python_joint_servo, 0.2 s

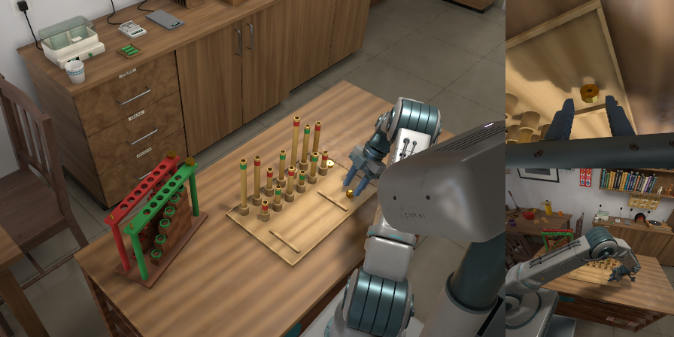R joints 67 59 7 77 15 64 -141, 379 -453 49, 15 42 -90, -94 33 0, 40. Torso joints 595. Base. Camera -96 516 1119, 49 -53 -69, -74 -68 0
arm.servo_j([1.162, 1.029, 0.124, 1.336, 0.254, 1.116, -2.467])
arm.gripper.move(0.040)
torso.move(0.595)
base.move(0.000, 0.000, 0.000)

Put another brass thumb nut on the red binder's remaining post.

arm.servo_j([1.220, 1.132, 0.169, 1.194, 0.292, 1.294, -2.496])
